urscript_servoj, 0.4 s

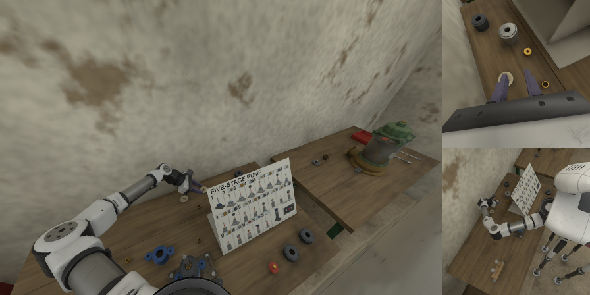R joints -44 81 108 87 52 56 80, 738 -153 73, -19 -67 -72, -96 26 1, 34. Torso joints 670. Base. Camera 247 -38 735, 71 -35 -61, -44 -90 0
servoj([-0.7593, 1.4224, 1.8763, 1.5240, 0.9030, 0.9831, 1.3926])
rq_move(177)
set_torso([0.670])
set_base([0.000, 0.000, 0.0000])

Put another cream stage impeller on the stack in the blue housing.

servoj([-0.6748, 1.3805, 1.8730, 1.4173, 0.9136, 0.9199, 1.3586])
